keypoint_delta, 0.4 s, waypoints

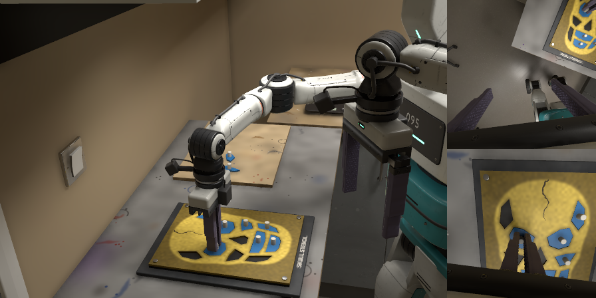R -64 741 956, -1 100 0, 38 0 93, 11. L 214 490 713, 0 100 0, -24 0 97, 128. Base. Camera 779, -3 46 89, 100 6 0

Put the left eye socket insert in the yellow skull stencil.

R500501500495500489505500511 L500500500 B500500500
